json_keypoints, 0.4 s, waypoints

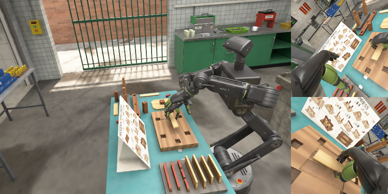R 481 142 88, 0 -1 -100, 99 12 0, 31, tips 15 22 124, 24 68 125, 6 68 125, -11 42 56, -22 42 51. L 481 382 313, 0 0 -100, -94 34 0, 96, tips 15 12 123, 21 -106 124, 4 -106 125, -13 -107 122, -28 -104 102. Base. Camera 612 1253 903, 4 -87 -49, -100 -1 -6
{"right": {"points": [481.3, 143.7, 208.1, 455.8, 139.3, 88.3, 506.1, 145.6, 88.0], "thumb": [15.0, 22.4, 124.4], "index": [23.7, 67.8, 125.4], "middle": [5.9, 68.4, 124.9], "ring": [-10.5, 42.4, 56.3], "little": [-22.1, 42.0, 50.9]}, "left": {"points": [481.3, 381.7, 433.4, 426.7, 401.9, 313.5, 535.7, 362.4, 313.3], "thumb": [15.1, 12.0, 123.1], "index": [21.1, -105.6, 124.2], "middle": [4.0, -106.2, 125.3], "ring": [-12.6, -106.9, 121.5], "little": [-28.2, -104.4, 102.2]}, "base": [0.0, 0.0, 0.000]}

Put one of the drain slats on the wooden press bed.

{"right": {"points": [488.4, 156.9, 187.5, 470.5, 154.3, 67.5, 506.4, 158.8, 67.5], "thumb": [17.0, 43.4, 119.4], "index": [22.7, 56.2, 122.4], "middle": [6.1, 59.1, 121.8], "ring": [-10.7, 42.6, 56.2], "little": [-21.4, 41.2, 51.2]}, "left": {"points": [481.2, 380.9, 433.4, 426.6, 401.2, 313.5, 535.6, 361.6, 313.3]}}
